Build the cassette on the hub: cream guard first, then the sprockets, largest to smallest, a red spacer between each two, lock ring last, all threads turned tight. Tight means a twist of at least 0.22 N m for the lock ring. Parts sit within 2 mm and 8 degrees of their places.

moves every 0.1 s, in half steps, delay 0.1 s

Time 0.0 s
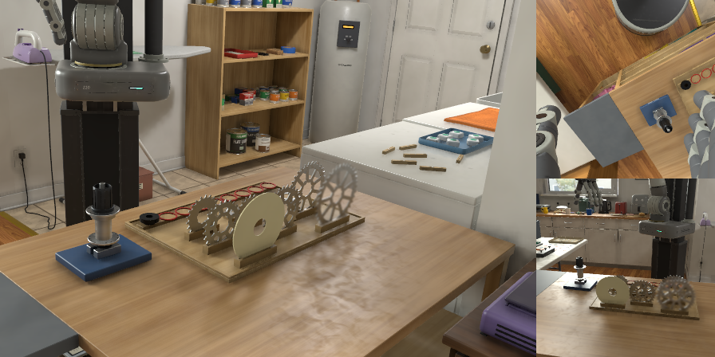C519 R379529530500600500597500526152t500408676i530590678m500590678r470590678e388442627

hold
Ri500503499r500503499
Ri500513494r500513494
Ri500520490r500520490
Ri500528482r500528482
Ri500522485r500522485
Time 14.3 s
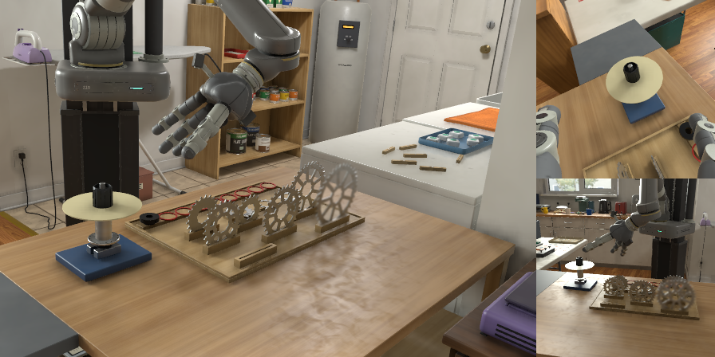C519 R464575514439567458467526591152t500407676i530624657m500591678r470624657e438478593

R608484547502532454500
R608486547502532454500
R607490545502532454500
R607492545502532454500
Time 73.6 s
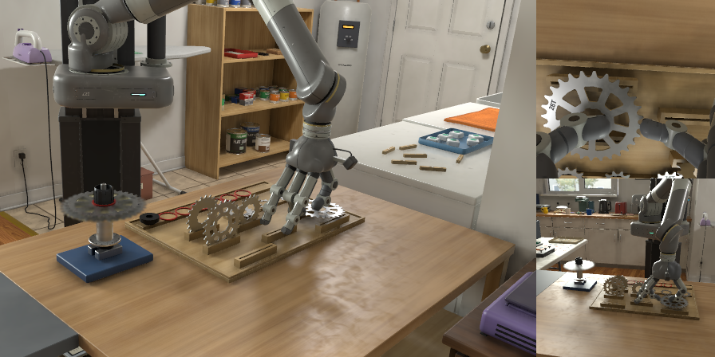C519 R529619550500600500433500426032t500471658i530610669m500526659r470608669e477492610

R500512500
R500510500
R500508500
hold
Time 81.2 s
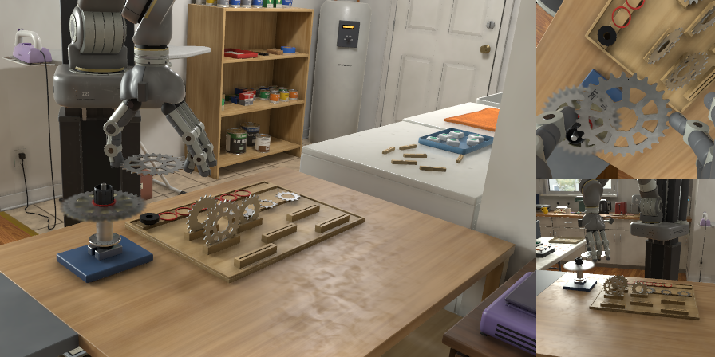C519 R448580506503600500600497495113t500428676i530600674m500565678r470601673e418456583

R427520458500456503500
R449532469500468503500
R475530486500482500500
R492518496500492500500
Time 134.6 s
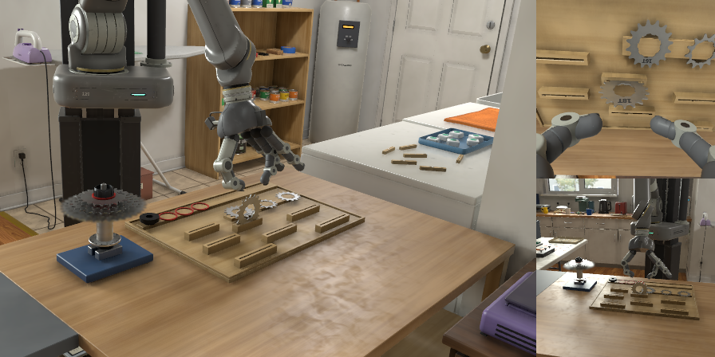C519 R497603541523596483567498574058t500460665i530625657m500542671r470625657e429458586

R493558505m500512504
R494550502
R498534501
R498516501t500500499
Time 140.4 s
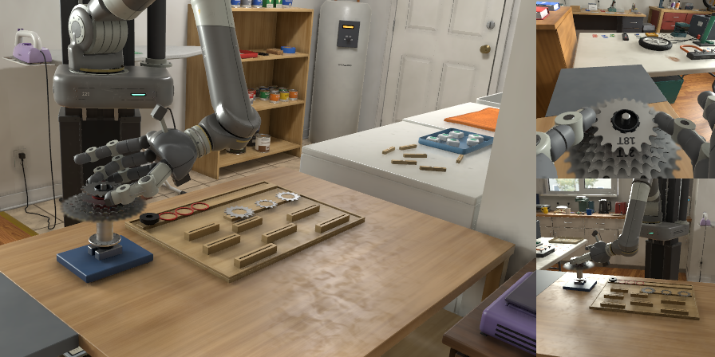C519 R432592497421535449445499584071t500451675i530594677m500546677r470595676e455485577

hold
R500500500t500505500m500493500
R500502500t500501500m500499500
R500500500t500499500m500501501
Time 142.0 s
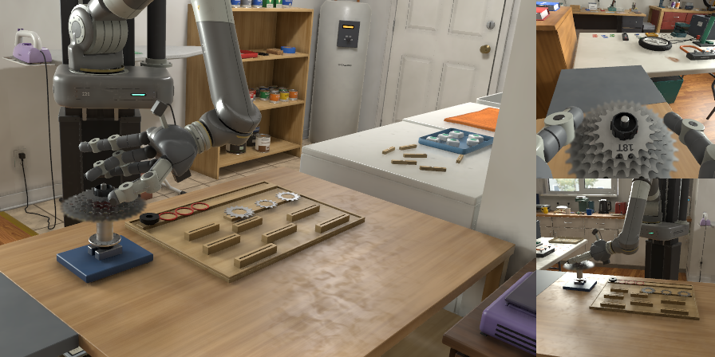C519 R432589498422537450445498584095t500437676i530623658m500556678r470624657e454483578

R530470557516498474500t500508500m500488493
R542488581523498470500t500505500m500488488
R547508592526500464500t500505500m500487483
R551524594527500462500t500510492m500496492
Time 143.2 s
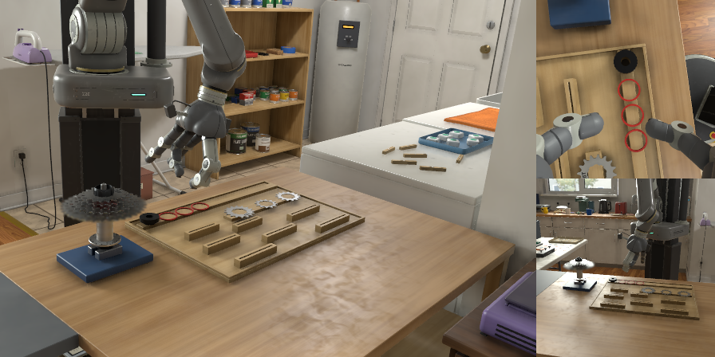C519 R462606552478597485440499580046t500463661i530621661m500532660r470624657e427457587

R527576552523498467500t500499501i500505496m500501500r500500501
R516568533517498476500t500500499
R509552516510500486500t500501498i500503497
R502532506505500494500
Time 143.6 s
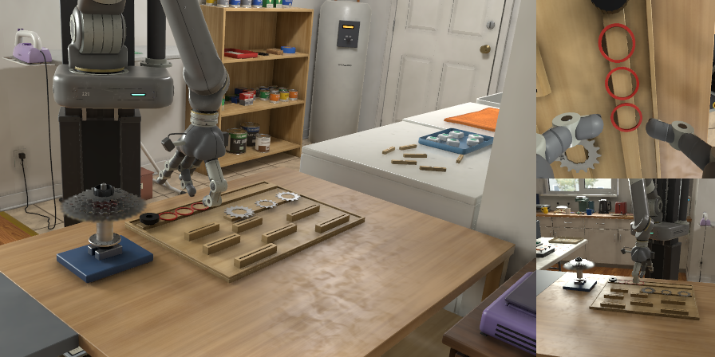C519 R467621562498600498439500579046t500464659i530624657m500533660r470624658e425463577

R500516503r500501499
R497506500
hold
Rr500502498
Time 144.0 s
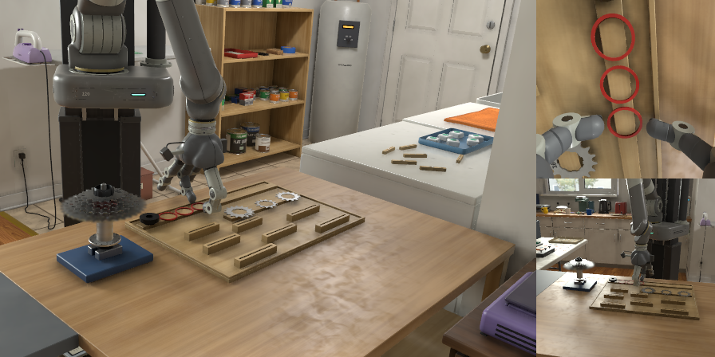C519 R467624562500600500439500579046t500464658i530625657m500533660r470623659e426466573

hold
Rt500503500m500496500r500502498
R501502502t500511500m500488500r500502498
Rt500510500m500488500
Rt500506500m500496500
R500500500t500501499i500498502m500498498r500501499
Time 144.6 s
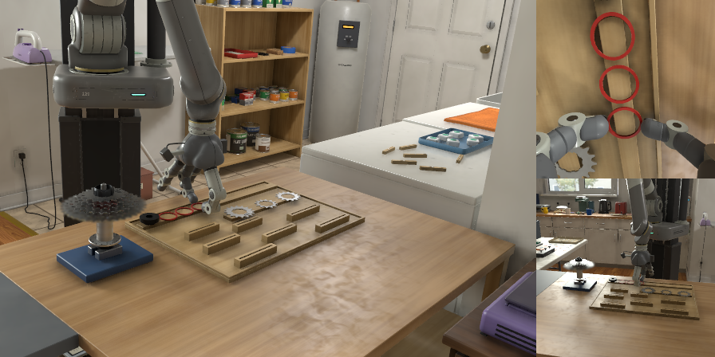C519 R467625562500600500439500579035t500469658i530625657m500527660r470622659e426466573

Rt500501498i500493506m500497497r500497502
Rr500495504
R500498500t500503499i500492506m500495499r500495504
R500492500i500492506m500496499r500498502
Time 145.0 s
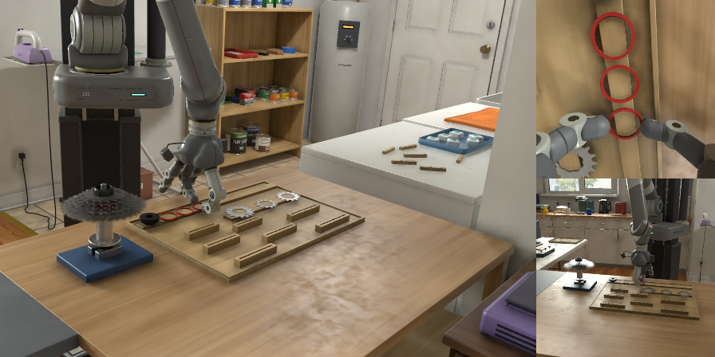C519 R467625562500600500439500579033t500470658i530620661m500526659r470616664e426466573

R499480498500504500500i500492506
R495466493500508500500i500492505r500500499
R488446479500520500500i500493505
R480432465500532500500i500494503r500498501
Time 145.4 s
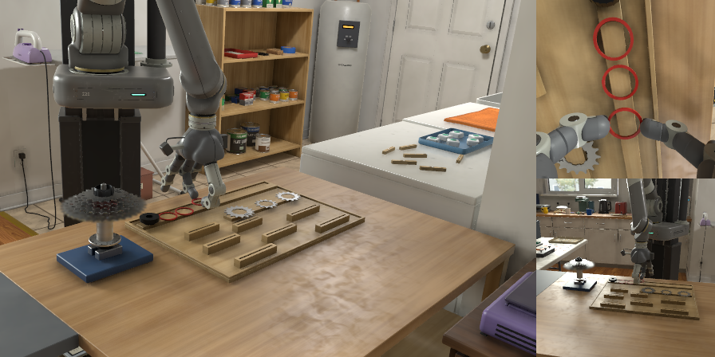C519 R467620562500600500441500581032t500471658i530611668m500526660r470613667e423464575

R469428446500544500500i500495503r500493504
R462430431500552500500r500492505
R457436420502554499500
R454442417503554500500
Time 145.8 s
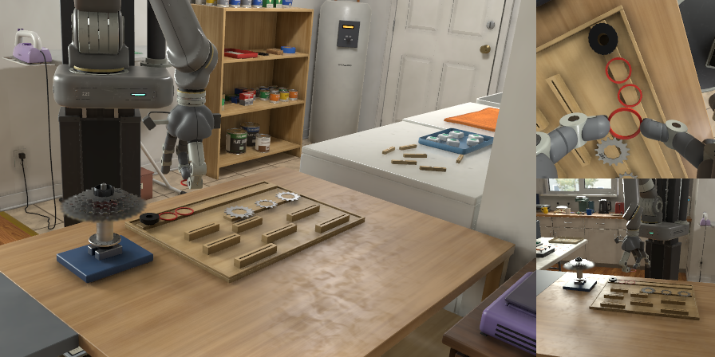C519 R461605551500600499469501595032t500471658i530604672m500526660r470607670e411456581

R453446416501554502500
R452448414498554501500
R451454412500552500500
R450458411500552500500
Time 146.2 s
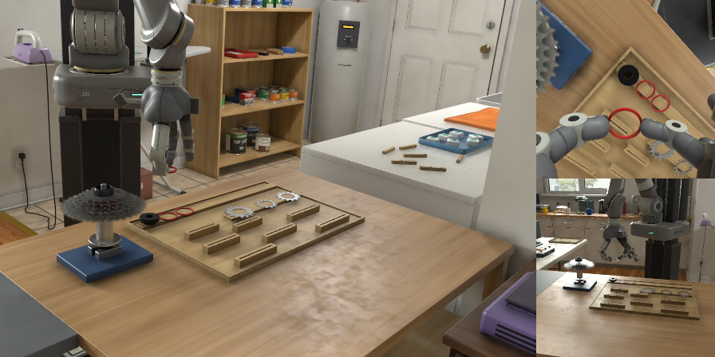C519 R451593532500600500510500600032t500471658i530604672m500526660r470605671e403453583

R449462409500554500500
R449468409498554501500
R449480409500552503500
R452494414500550500500
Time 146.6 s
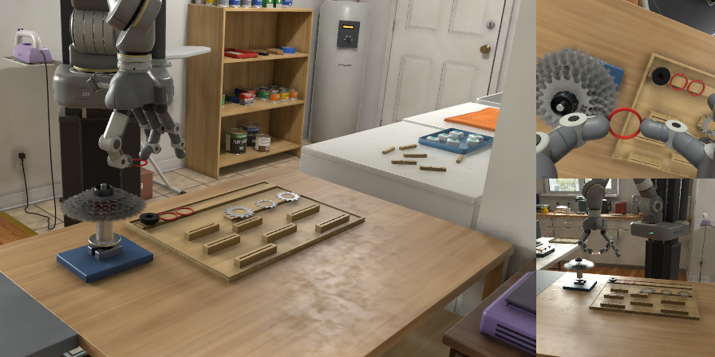C519 R439584513501600500549500587032t500471658i530604672m500526660r470605671e400454580

R463514433500540500500
R475528457498528501500
R490528478498516501500e512516482
R497518492
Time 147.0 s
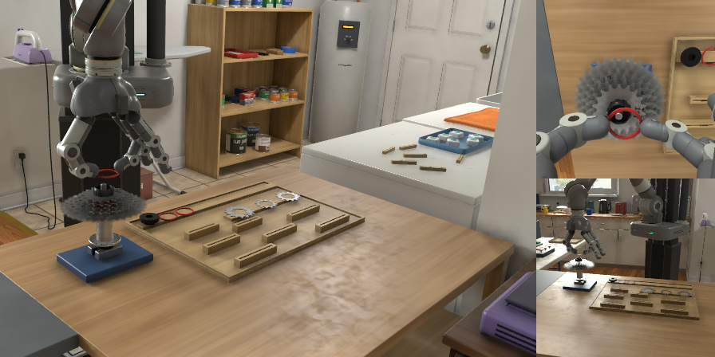C519 R431586498500600501573499568032t500471658i530604672m500526660r470605671e399460571

R500508500
hold
hold
R498500501
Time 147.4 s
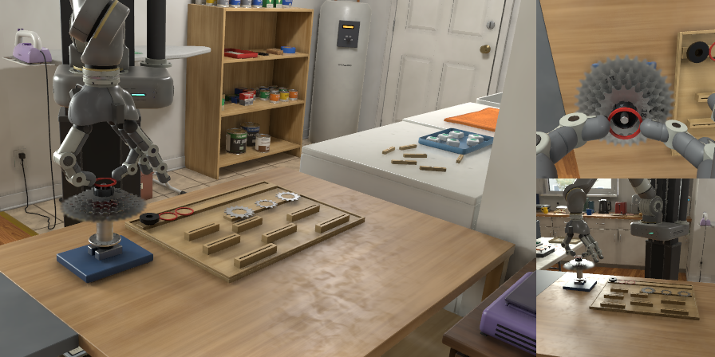C519 R431589497500600500575500566032t500471658i530604672m500526660r470605671e400462570

R498502501
R497506502
R497510502
R498510501
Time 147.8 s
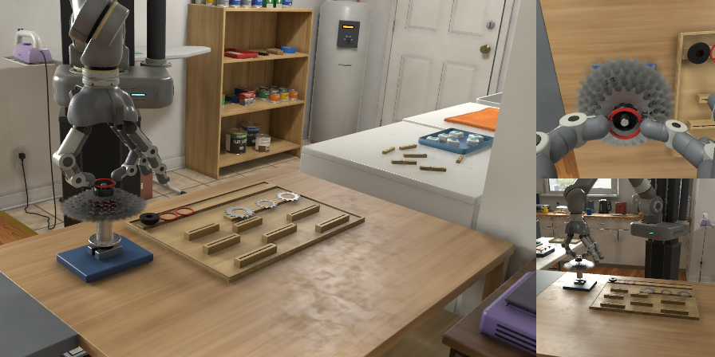C519 R430590497500600500575500566032t500471658i530604672m500526660r470605671e400461570

R500510500
R500510500
R500510500
R500510500
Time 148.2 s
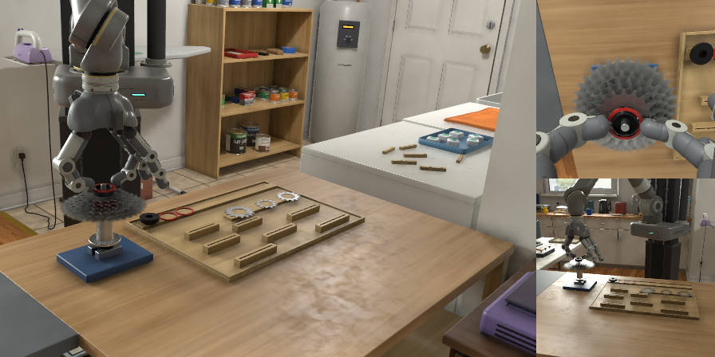C519 R430592497500600500575500566032t500471658i530604672m500526660r470605671e400462569

R500510500
hold
hold
hold
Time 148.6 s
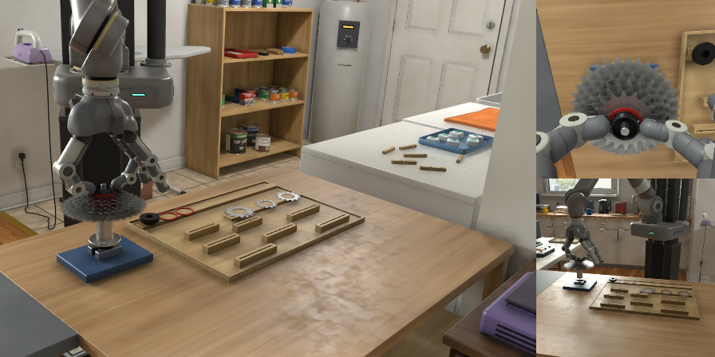C519 R430593497500600500575500566032t500471658i530604672m500526660r470605671e401463568

R500500500t500502499m500498499
R500502500t500500499m500499500
Rt500498500m500502500
Rt500497500m500503500
R501492502t500495501m500505500
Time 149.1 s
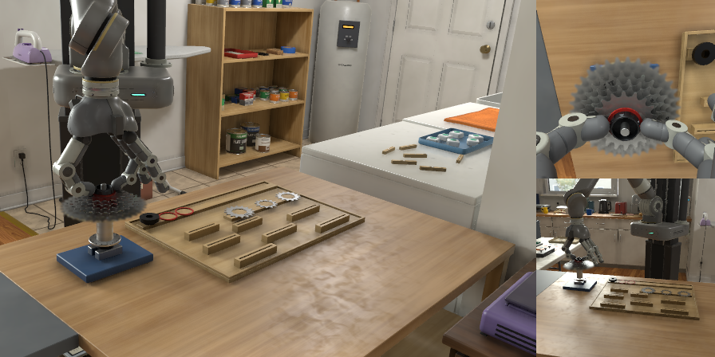C519 R430594497500600500575500566034t500470658i530604672m500527660r470605671e401463568

R502480503499502498500t500495500i500507496m500506500r500507496
R512464514499508498500i500514491r500513491
R528456529500516500500i500516489r500515490
R553466551501526502500i500513490r500512491
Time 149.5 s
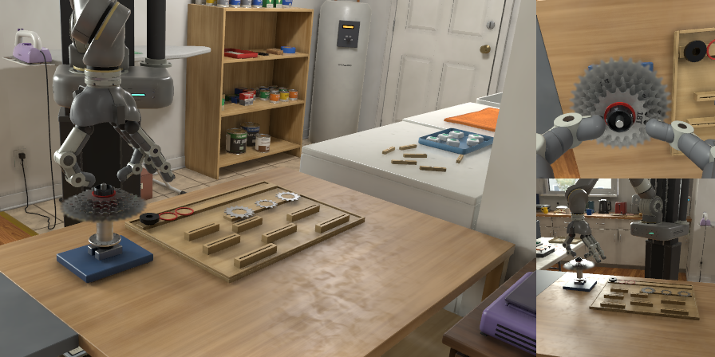C519 R432588499501600500578499563044t500465658i530613667m500533660r470613666e400461571

R570484568501532502500i500508493r500508494
R579502579500536500500i500505495r500504497
R582516582500538500500i500503497r500504496
R582526582500538500500r500503497
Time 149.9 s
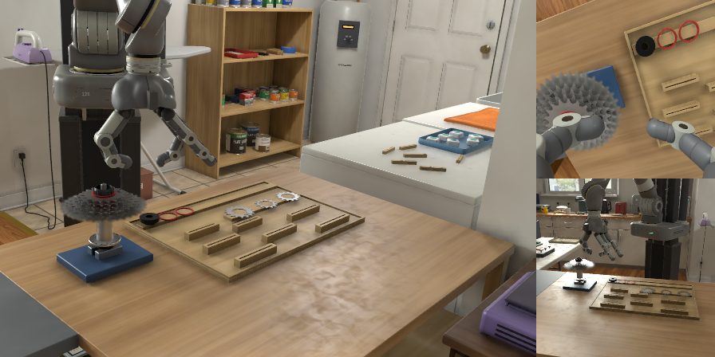C519 R447586514500600499591500541045t500465658i530623658m500533660r470622659e407455580

R582532582500538500500
R582534582502538499500
R582538582502538499500i500501500
R579544579500538500500
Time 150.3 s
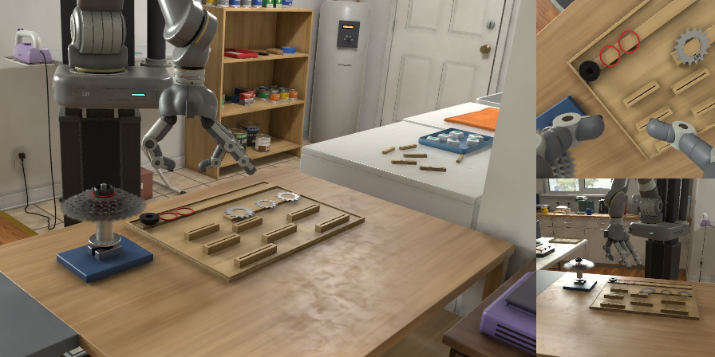C519 R463592530500600500599500517045t500465658i530624657m500533660r470625657e418455585

R577548578500536500500
R575554577502536499500
R571560570500538497500
R557564558499534498500
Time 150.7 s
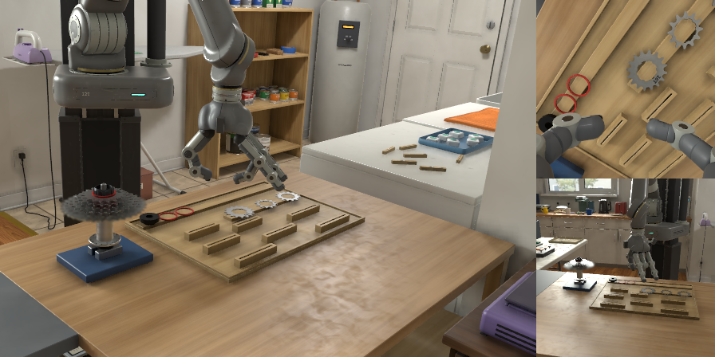C519 R482604549500600500599500484045t500465658i530625657m500533660r470625657e431459588

R544564545500528500500
R526550526500518500500
R511532512499508498500
R502514503
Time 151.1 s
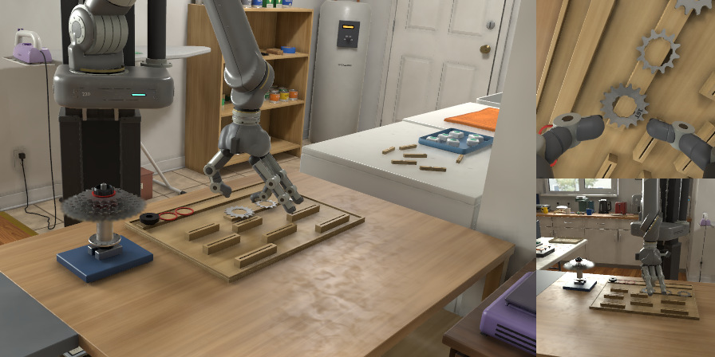C519 R491617557499600500594501467045t500465658i530625657m500533660r470625657e444466589

R498504501
hold
hold
R500502500t500497503m500505506
R498504501t500495507m500506508
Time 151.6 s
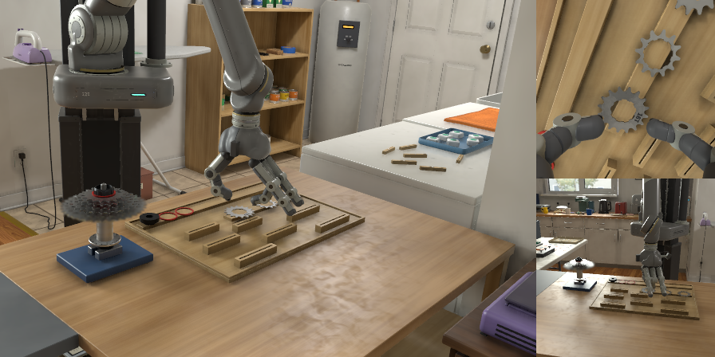C519 R491618558500600499594500466046t500465658i530625657m500534660r470625657e445467589

R497508502
R497510502t500497504
R497514502502500499500t500499501
R498518501
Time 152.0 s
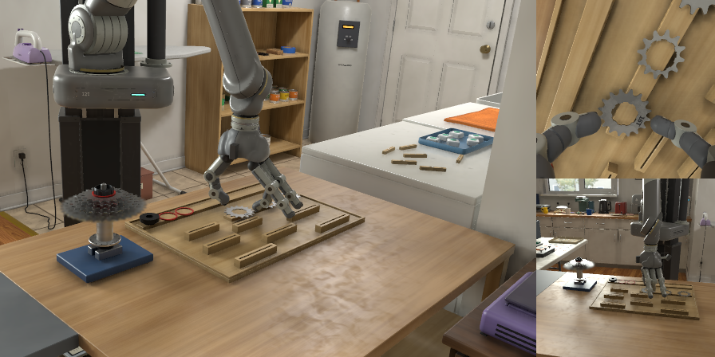C519 R490620558500600500594500467057t500459665i530625657m500540668r470625657e446468588

R500516500500500500500
R500512500
Rt500499501
Rt500500501
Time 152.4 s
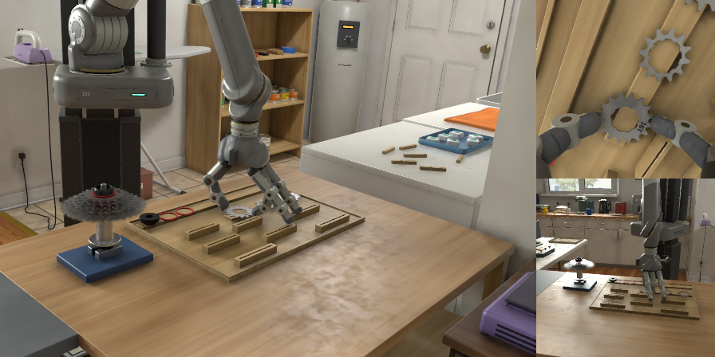C519 R490623558500600500594500467057t500460664i530625657m500540668r470625657e447469587

R500504500t500499501
Rt500499501
Rt500501498
Rt500505493
hold
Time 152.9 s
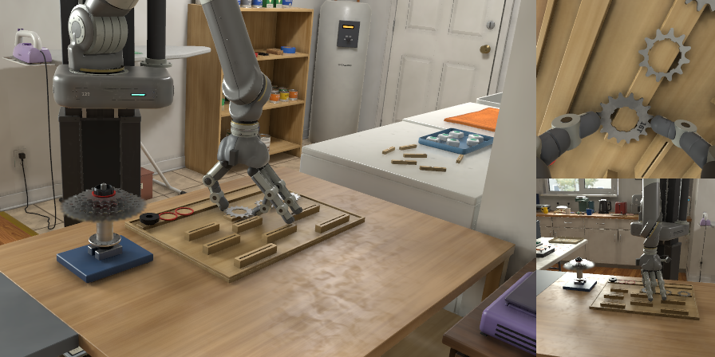C519 R491623558500600500594500467058t500459665i530625657m500540668r470625657e447470587

hold
hold
hold
Rt500501501m500498500
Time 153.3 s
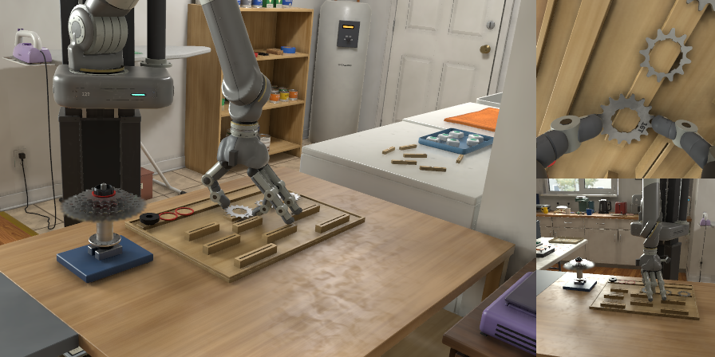C519 R490623558500600500594500467055t500462659i530625657m500541668r470625657e447470587

Rt500500505i500499501m500493499r500498502
Rt500501504i500496504m500492498r500493506
Rt500502503i500494505m500492498
Rt500503500i500494505r500492506
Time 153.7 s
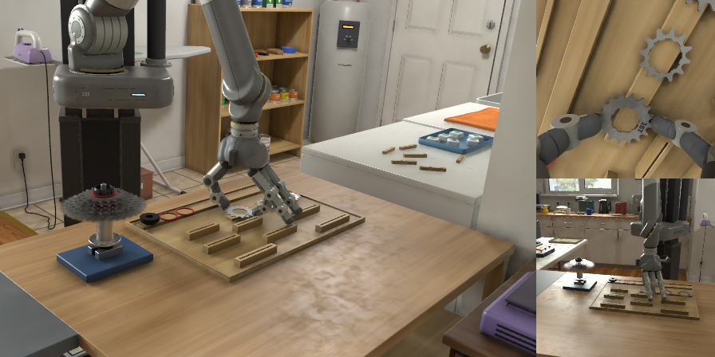C519 R491623558500600500594500467055t500461662i530624658m500539668r470623658e447470587

R498500501i500495504r500492506
R497496500t500504499i500493505m500495499r500492506
R496482498501498502500i500492506m500494498r500492505
R493466493501492502500t500505499i500492506m500493498r500492505
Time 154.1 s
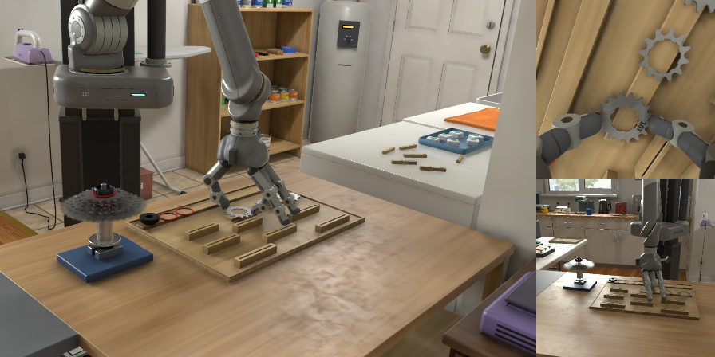C519 R490622558501600500594499466052t500461663i530619662m500536667r470614665e447469587

R482444481500482500500t500505498i500492505r500492505
R466430465500470500500t500506498i500492505m500491498r500492505
R448424446500460500500i500492505r500492505e433460498
R436428433501454502500i500492505m500491497r500492504
